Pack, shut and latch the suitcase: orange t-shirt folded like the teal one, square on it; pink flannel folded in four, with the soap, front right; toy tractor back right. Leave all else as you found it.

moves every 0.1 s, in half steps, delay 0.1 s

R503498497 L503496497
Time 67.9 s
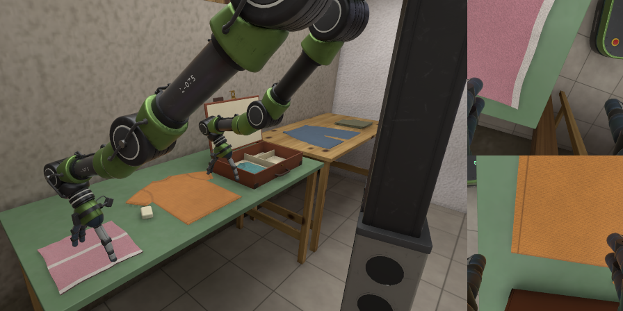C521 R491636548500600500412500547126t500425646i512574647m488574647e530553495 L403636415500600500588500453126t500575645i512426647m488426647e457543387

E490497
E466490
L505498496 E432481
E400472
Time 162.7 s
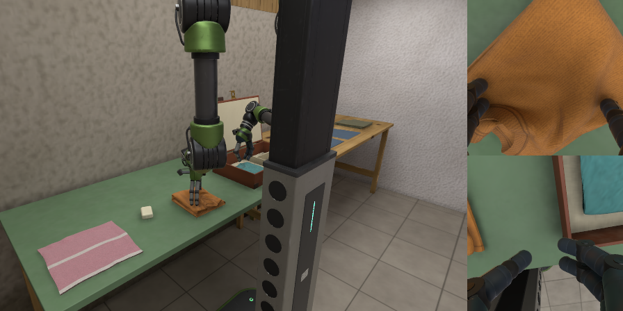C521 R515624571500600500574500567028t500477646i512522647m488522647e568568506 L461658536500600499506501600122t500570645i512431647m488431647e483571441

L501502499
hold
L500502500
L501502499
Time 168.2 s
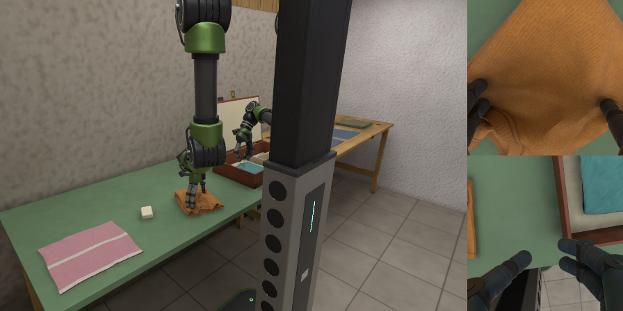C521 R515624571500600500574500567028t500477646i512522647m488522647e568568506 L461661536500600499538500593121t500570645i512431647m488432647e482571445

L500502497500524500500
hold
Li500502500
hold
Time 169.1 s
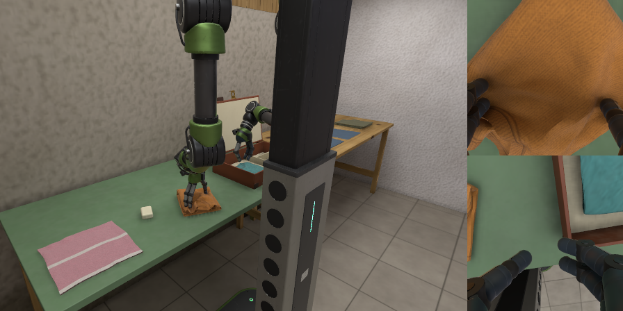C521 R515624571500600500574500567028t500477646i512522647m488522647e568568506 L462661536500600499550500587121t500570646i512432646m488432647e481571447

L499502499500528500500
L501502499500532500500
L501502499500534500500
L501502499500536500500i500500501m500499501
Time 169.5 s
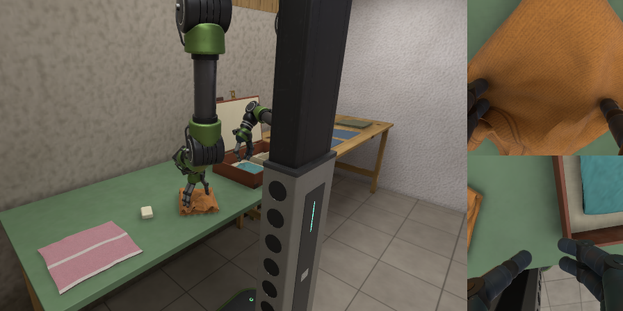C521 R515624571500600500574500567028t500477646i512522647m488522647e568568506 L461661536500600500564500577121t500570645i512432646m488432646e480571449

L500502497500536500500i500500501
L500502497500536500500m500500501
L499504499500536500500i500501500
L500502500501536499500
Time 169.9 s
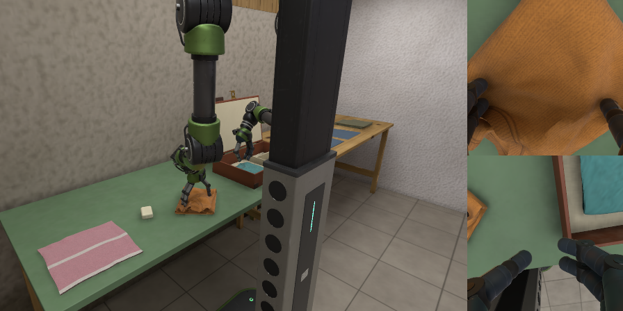C521 R515624571500600500574500567028t500477646i512522647m488522647e568568506 L461661535500600500579500562122t500570645i512431647m488431647e479571452

L500502500501536499500
L501502499500536500500
L501502499500536500500m500501501
L501502499500536500500
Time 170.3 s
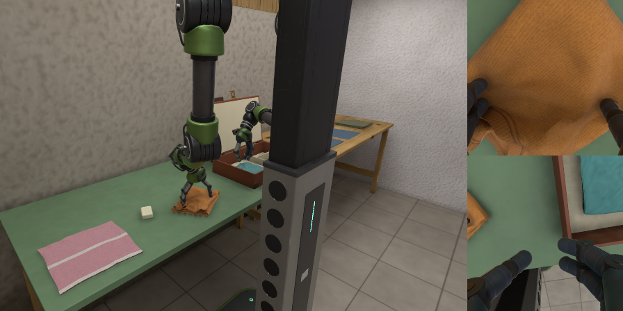C521 R515624571500600500574500567028t500477646i512522647m488522647e568568506 L461661536500600500590500544122t500570646i512431647m488431647e477570456

L500502497499536499500m500502500
L500504497499536499500
L500502500500536500500
L501502499500536500500i500501500
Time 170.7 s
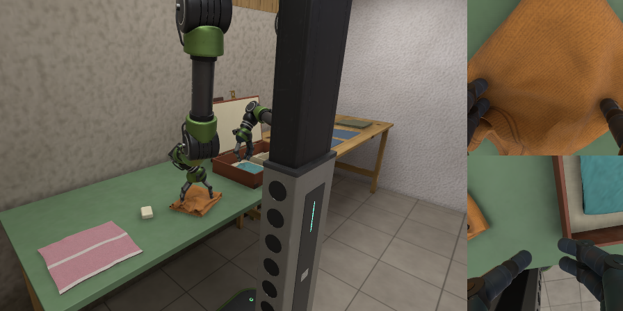C521 R515624571500600500574500567028t500477646i512522647m488522647e568568506 L461662536500600500597500524121t500570646i512431647m488432646e476570460

L501502499501536499500
L500502497501536499500i500501500
L500502497500536500500
L501502499500536500500
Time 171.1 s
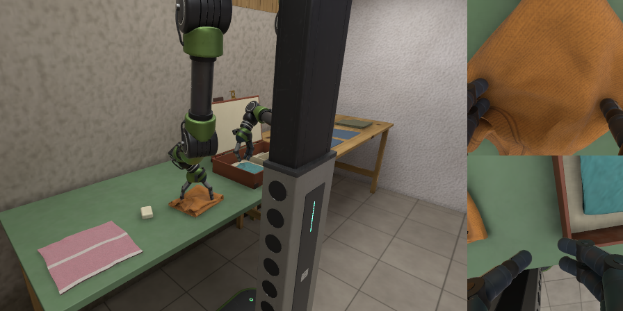C521 R515624571500600500574500567028t500477646i512522647m488522647e568568506 L461661535500600500600500504121t500569646i512432646m488432646e475569463

L500502500499536499500
L501502499499534499500m500500501
L501502499500530500500t500501500
L501502499500526500500t500501500
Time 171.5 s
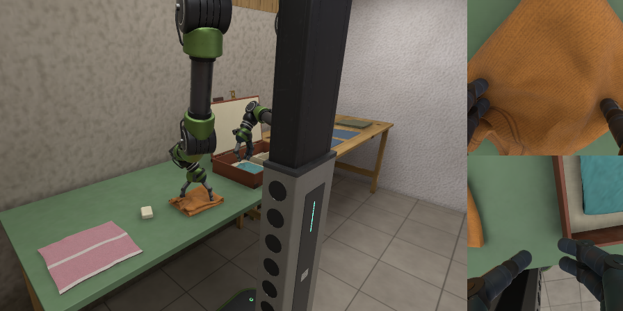C521 R515624571500600500574500567028t500477646i512522647m488522647e568568506 L461661536500600500599500484121t500570645i512432646m488431647e473569466

L500502497500520500500t500500501
Lt500499500
hold
hold
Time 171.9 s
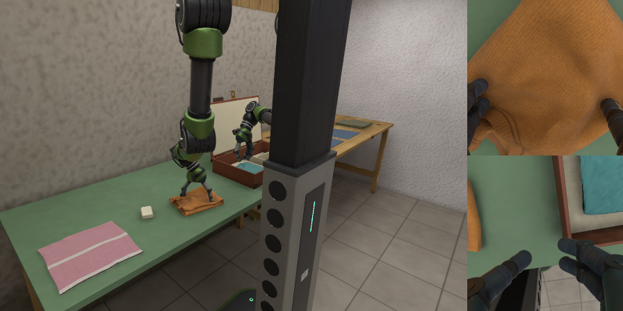C521 R515624571500600500574500567028t500477646i512522647m488522647e568568506 L461661536500600500597500476121t500570645i512432646m488432647e473568467

Li500500501
Lm500500499
hold
L500502500500504500500
L500502500500510500500i500501500
L499502501500516500500
L499500501501522499500
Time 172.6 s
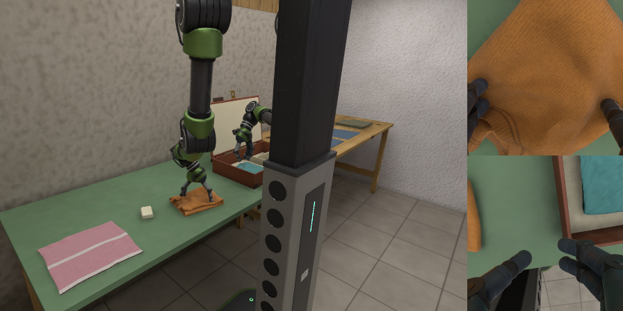C521 R515624571500600500574500567028t500477646i512522647m488522647e568568506 L461662536499600500596500473121t500570645i512432647m488431646e473568468

L497500503501526499500t500499501m500500501
L497502503500530500500
L497502503499530499500
L496502501500532500500
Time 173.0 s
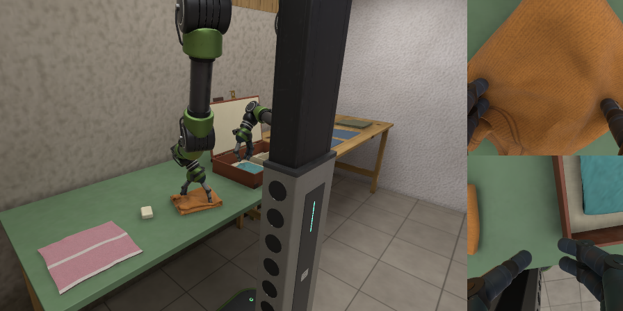C521 R515624571500600500574500567028t500477646i512522647m488522647e568568506 L461661536500600500591500459121t500570646i512432647m488431647e472567472

L497502503500532500500
L496502501500532500500t500499500
L497502503500532500500
L497502503500532500500
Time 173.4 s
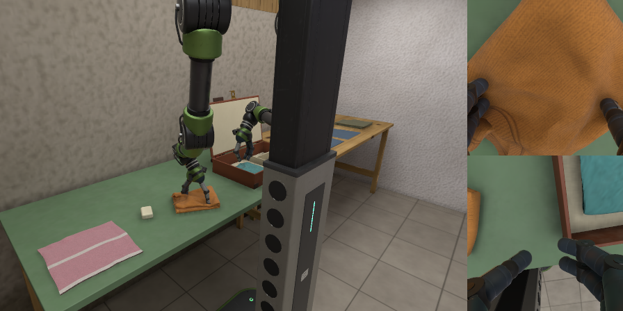C521 R515624571500600500574500567028t500477646i512522647m488522647e568568506 L460661537500600500582500443121t500570646i512432647m488431647e471566475

L497502503500532500500
L497500503500532500500
L496502501499532499500t500499500
L497502503500532500500
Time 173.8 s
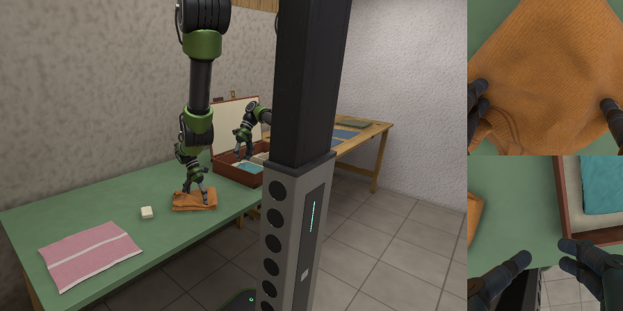C521 R515624571500600500574500567028t500477646i512522647m488522647e568568506 L459661538500600500570500429121t500569646i512432647m488431647e471565478

L497502503500532500500
L497500503500534500500
L494502503500532500500i500500499m500500499
L494502503500532500500
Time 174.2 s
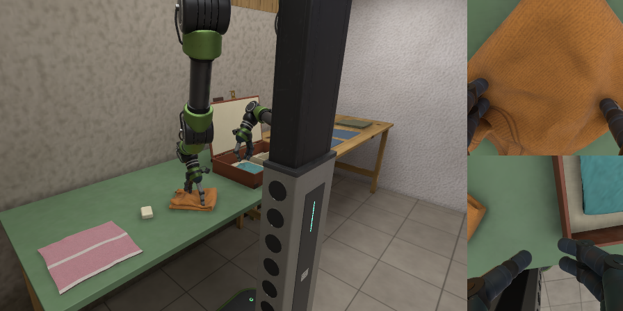C521 R515624571500600500574500567028t500477646i512522647m488522647e568568506 L459661538500600500556500417120t500569645i512432647m488431647e471564481

L497502503500532500500
L497500503500532500500
L497500503500532500500t500501500
L497502503500532500500i500500501
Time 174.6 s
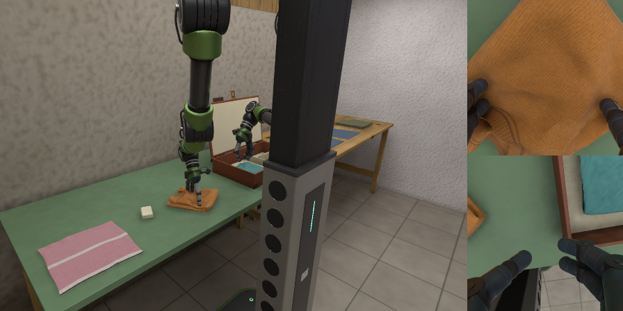C521 R515624571500600500574500567028t500477646i512522647m488522647e568568506 L458661539500600500540500408121t500569645i512432646m488432646e471563483

L497502503500532500500
L497502503500532500500t500499500m500500501
L497502503500532500500
L496502501500532500500
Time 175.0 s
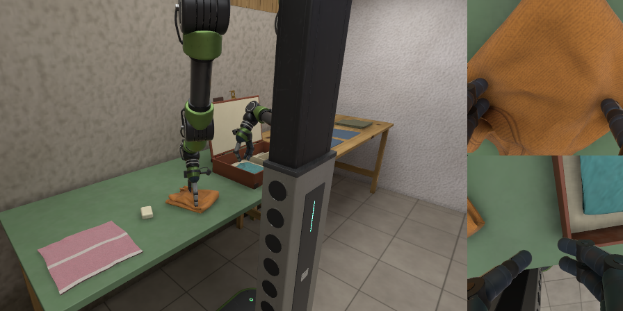C521 R515624571500600500574500567028t500477646i512522647m488522647e568568506 L457662540500600500522500402122t500570645i512431647m488431646e472563484

L496502501500532500500
L496502501500532500500
L497502503500530500500
L499502501500526500500
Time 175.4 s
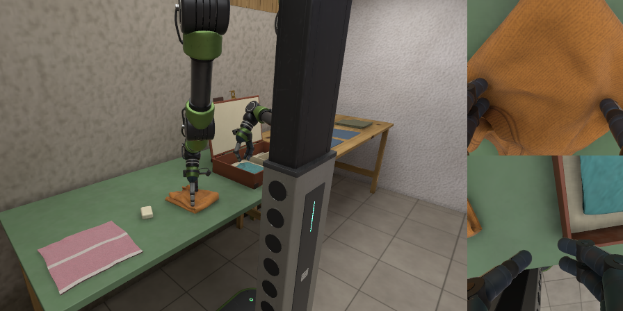C521 R515624571500600500574500567028t500477646i512522647m488522647e568568506 L456662540500600501504501400121t500569645i512431647m488431647e473562485

L499502501500518500500t500500501
L500502500500512500500
hold
hold
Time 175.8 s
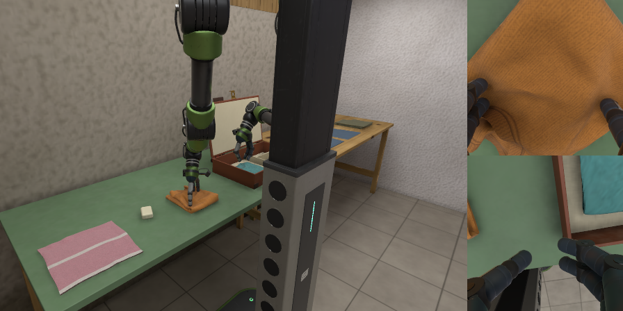C521 R515624571500600500574500567028t500477646i512522647m488522647e568568506 L456662541500600500494501400122t500570646i512431647m488431647e473562485

hold
R497502497506486503500t500499500i500501500m500501500 L500488497t500499500i500502500m500501500
R496504498511472506500 L500472497t500494501i500505501m500505501
R493506498515460510500 L500462497t500488503i500510503m500510503
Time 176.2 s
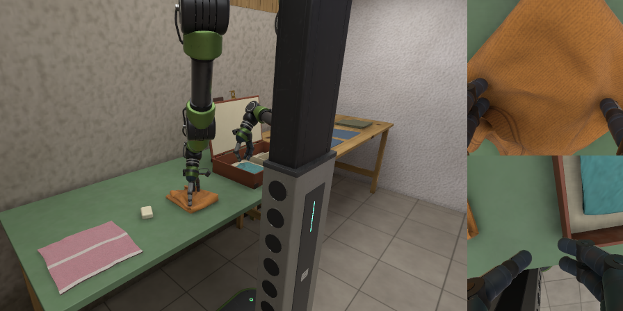C521 R514624571499600502571500570029t500476646i512522647m488522647e568568506 L456660541500600500493500400120t500569646i512432647m488432647e473563484

R493506498518458510500 L501460499t500483503i500513503m500513503
R494508497518456510500 L501462499t500503498i500498499m500498499
R494508497518456510500t500499500i500501500m500501500 L501464499t500508497
R496508498517456512500 L500470497
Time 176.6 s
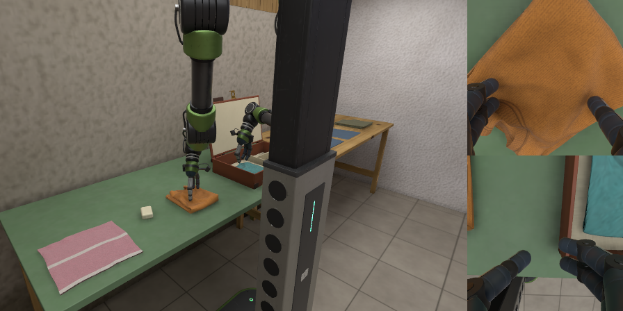C521 R513626571491599511552495586030t500476646i512523647m488523647e570567505 L456654541500600500493500400104t500560648i512440648m488439649e474565480

R494506500517458509500 L500476500500502500500t500503499i500497499
R494506500515458505500 L499482496500510503500t500496500i500502500m500502500
R493506498516456499500t500499500i500501500m500501500 L497486494501520504500t500498500i500502500m500502500
R493506498516456496500 L496488490501528504500t500495501i500504501m500504501
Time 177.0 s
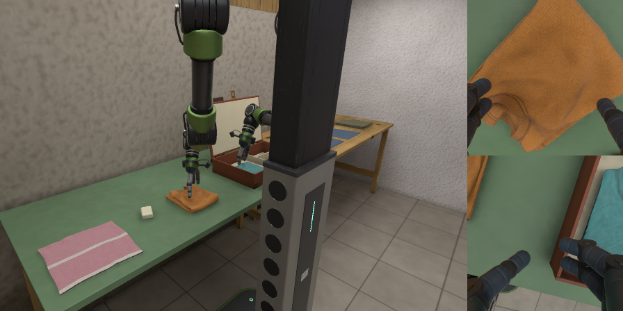C521 R512627572483597517528488595031t500475646i512524647m488524647e570567505 L456650541500600501490501401112t500564646i512436647m488435647e475566478

R492506500516456493500 L493490490501530504500t500500499i500502500m500502500
R492506500516456493500 L492492486501530507500t500496500i500503500m500502500
R492506500516456493500 L489492483501530507500t500500499i500501499m500501499
R492506500516456493500 L486492480503532506500t500496501i500502500m500502500
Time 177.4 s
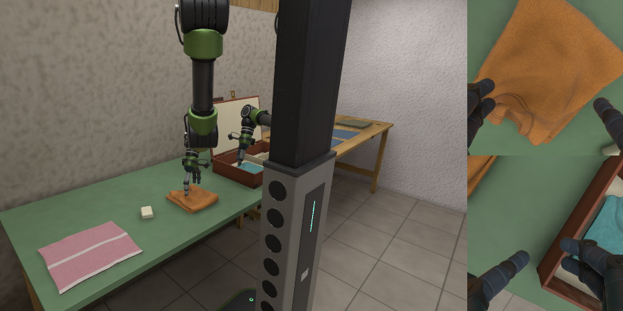C521 R510628572481596521502479598033t500474646i512524647m488524647e572568507 L455648539497600502472501404106t500561646i512439647m488438647e477567473

R492506500516456493500t500499500i500501500m500501500 L484494477501532504500t500491501i500506501m500506501
R492506500516456493500 L484494474501532504500t500498500i500501500m500501500
R493506498516456493500 L482494473501530507500t500496500i500503500m500503500
R493504498516456493500 L482494473501530507500t500504499i500499499m500500499
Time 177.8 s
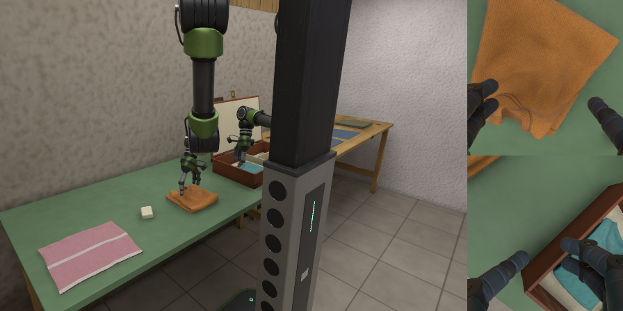C521 R509630572478594525475470592034t500473646i512525647m488525647e573568509 L452647535495600503454501411097t500556646i512442647m488441647e478569466

R493504498517456495500i500501500 L484494474503530506500t500502499i500501499m500502499
R493504498517456495500 L484496474503530506500
R494506497516456493500 L484496474503530506500t500499500i500502500m500502500
R494506497516456493500 L485496475501530507500
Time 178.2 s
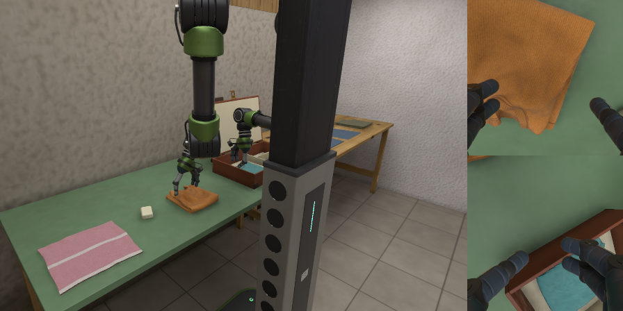C521 R507630573474592528451463579035t500473646i512526647m488525647e575568510 L449646531492600506439500421098t500558645i512443646m488443646e479570458

R496504498517456492500t500499500m500501500 L485494475501530507500
R497504497519456494500 L488494478503532506500t500495500i500504500m500504500
R496504496516456493500 L491494478501532504500t500497500i500503500m500503500
R497504494514456492500 L494494481500530503500t500493500i500505500m500505500
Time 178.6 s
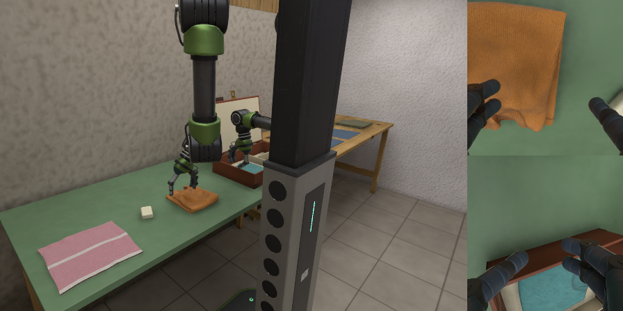C521 R506632573470591530430458558036t500473646i512526647m488526647e577567511 L446646527490599508425498434092t500555645i512446647m488446647e481571451

R497502494512456489500i500501500m500501500 L495494483498528504500t500499500i500502500m500502500
R497502494509456486500 L496494484497528503500t500496500i500503500m500503500
R497502497508456485500 L496494484497528503500t500499500i500501500m500501500
R496502496508456485500 L496494484499528501500t500499500
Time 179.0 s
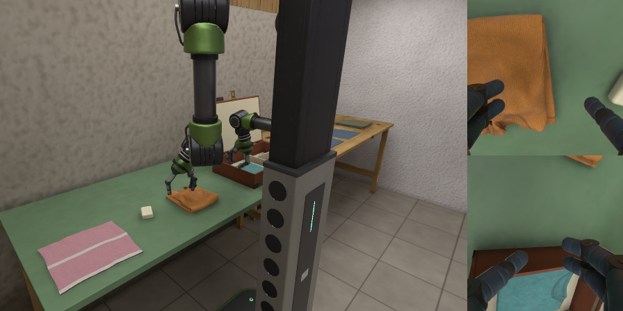C521 R505632572469591527415460535037t500472646i512527647m488527647e578567513 L445645525490599509415496448085t500551645i512449647m488449647e482571446

R499502496508456485500t500499500i500501500m500501500 L498494483499528501500t500499500i500501500
R497502494510456485500 L499492482497528500500i500502500m500502500
R499502496509458486500 L501492483496526501500
R497500497506470489500 L500494489499518501500m500501500
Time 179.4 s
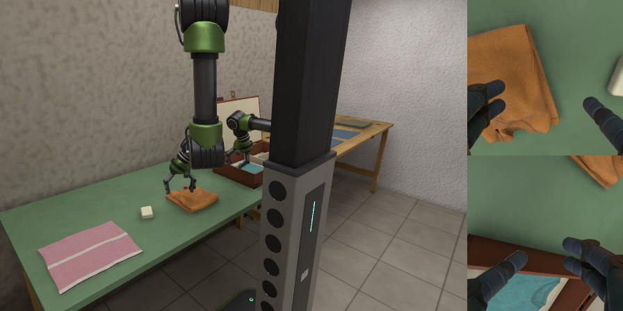C521 R505633571470592524406468509038t500472646i512527647m488527647e578568515 L444644522491599509407495463083t500550645i512450646m488450647e483571440

L500498494499510501500
hold
hold
hold
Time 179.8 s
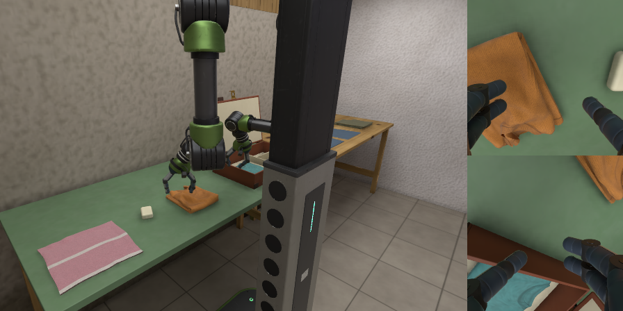C521 R505633571472593522404471499039t500472646i512528647m488528647e578568515 L444643521491599508405494469082t500550645i512451647m488451647e483571439

R500500497504486496500 L502496493500508500500t500499500i500501500m500501500
R499500496506470492500t500499500 L502494487499518501500t500495500i500504500m500504500
R497502494506460486500 L503494483497526500500t500498500i500503500m500503500
R496502493508456485500i500501500m500501500 L503494483497528500500t500493500i500505500m500505500
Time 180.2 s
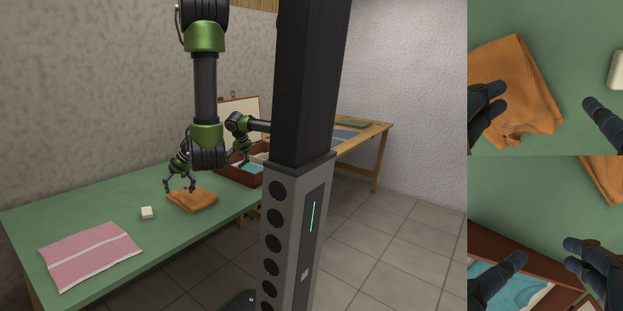C521 R504633571472594521404474488039t500471646i512528647m488528647e578568516 L444643520492599508403494475078t500548645i512453646m488452647e483570437

R495502494509456483500 L502494484497528500500t500499500i500502500m500502500
R496502493509456483500 L502496484497528503500i500501500m500501500
R496502496508456485500 L502496487497528503500t500501500i500501500m500501500
R496502496508456485500t500499500i500501500m500501500 L505496487496528501500t500499500
